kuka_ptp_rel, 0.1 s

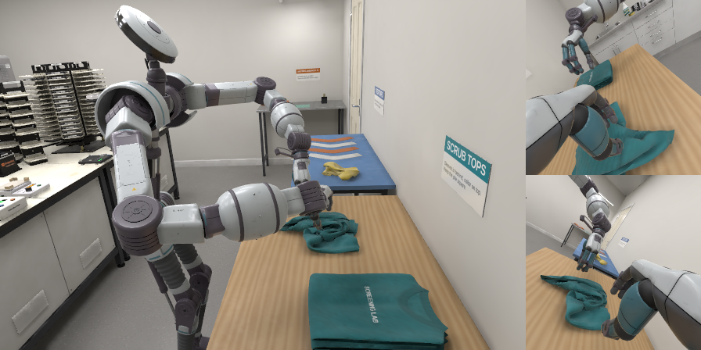R joints 48 59 -44 96 119 -52 -64, 650 -247 212, 12 40 -91, 28 86 42, 60, tips 21 18 153, 30 98 155, 6 99 154. L joints 99 42 -115 108 94 -30 -20, 574 29 147, -1 -1 -100, -20 98 -1, 34, tips 22 -31 153, 30 -86 154, 6 -86 155. Torso joints 558. Base. Camera 609 -1318 763, -13 93 -35, 99 11 -7

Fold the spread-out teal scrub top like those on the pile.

R: PTP_REL {A1 0.00, A2 0.03, A3 0.01, A4 0.06, A5 -0.01, A6 0.03, A7 0.03}
L: PTP_REL {A1 -0.25, A2 -0.37, A3 0.61, A4 -1.19, A5 1.53, A6 -0.60, A7 -1.80}
